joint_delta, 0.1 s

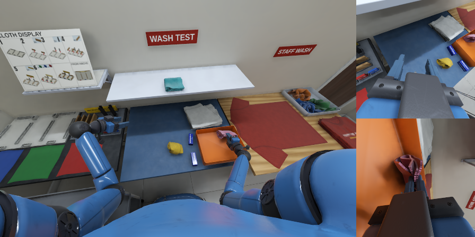R joints 42 -1 79 65 -41 -169, 531 -444 858, 91 -2 -42, 42 -1 91, 10. L joints 26 12 115 45 -97 -46, 565 278 1095, 61 -48 -62, -62 -79 0, 58. Torso joints 752. Base. Head -6 52. Camera 105 -8 1671, 61 -7 -79, -11 -99 0

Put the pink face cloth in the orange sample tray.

R509496507473482517496 B500500500 E500500
